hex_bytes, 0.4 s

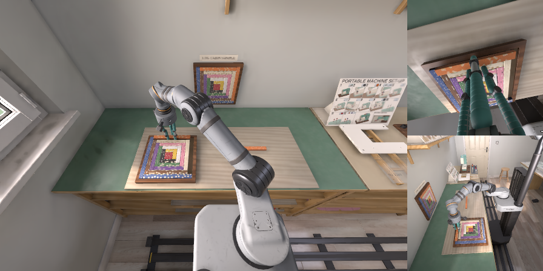R -188 661 540, 0 100 0, 86 0 50, 32. Base. Head 0 50. Camera 1519, 0 77 64, 100 0 0

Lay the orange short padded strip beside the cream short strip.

7E67B1827800800800CE9800800800800800
